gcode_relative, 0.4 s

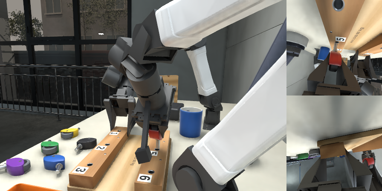R 348 20 31, -14 76 -64, -99 -17 1, 52. L 192 127 89, -2 -74 -68, 100 -2 0, 24. Camera 75 564 265, 33 -93 -18, -94 -34 1

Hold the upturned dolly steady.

T1 G91 G1 X0.3 Y0.1 Z0.0 A0.0 B0.0 C0.0 S41.8
T2 G91 G1 X1.5 Y-0.9 Z-0.6 A0.2 B0.5 C0.0 S14.3
